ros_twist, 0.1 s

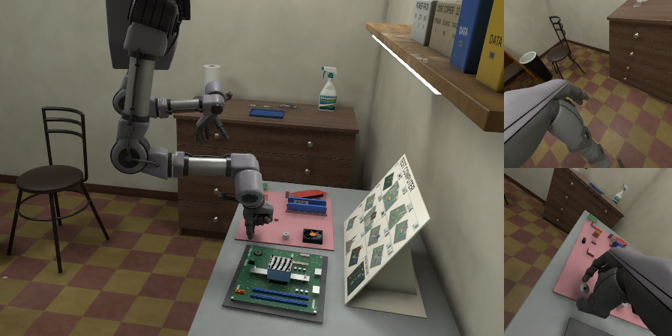R 308 -199 28, 0 0 -100, 42 91 0, 17, tips 15 24 124, 22 68 125, 5 43 74, -11 40 66, -27 38 60. L 219 359 139, 39 3 -92, 69 -67 27, 96, tips 15 12 123, 26 -105 124, 5 -106 125, -16 -106 122, -40 -102 103. Base. Camera 143 -1356 713, 12 92 -38, 99 -11 4

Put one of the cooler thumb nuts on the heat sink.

right_twist: {linear: {x: 0.000, y: 0.000, z: 0.000}, angular: {x: 0.00, y: 0.00, z: 0.00}}
right_gripper: {position: 0.014}
right_thumb: {thumb_x: -0.001, thumb_y: 0.024, thumb_z: 0.000}
right_index: {index_x: 0.004, index_y: -0.024, index_z: -0.003}
right_middle: {middle_x: 0.000, middle_y: 0.000, middle_z: 0.000}
right_ring: {ring_x: 0.000, ring_y: 0.000, ring_z: 0.000}
right_little: {little_x: 0.000, little_y: 0.000, little_z: 0.000}
left_twist: {linear: {x: 0.000, y: 0.000, z: 0.000}, angular: {x: 0.00, y: 0.00, z: 0.00}}
left_gripper: {position: 0.096}
left_thumb: {thumb_x: 0.000, thumb_y: 0.000, thumb_z: 0.000}
left_index: {index_x: 0.000, index_y: 0.000, index_z: 0.000}
left_middle: {middle_x: 0.000, middle_y: 0.000, middle_z: 0.000}
left_ring: {ring_x: 0.000, ring_y: 0.000, ring_z: 0.000}
left_little: {little_x: 0.000, little_y: 0.000, little_z: 0.000}
cmd_vel: {linear: {x: 0.000, y: 0.000}, angular: {z: 0.00}}
